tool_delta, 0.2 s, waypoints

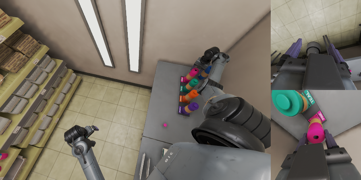R 535 738 531, 0 100 0, -77 -1 64, 58. L -311 767 9, 0 100 0, 70 0 72, 94. Base. Head -46 65. Camera 1737, 0 91 42, 100 0 0

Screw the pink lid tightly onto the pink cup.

R499499502500500500495 L500500500 B500500500 E501500
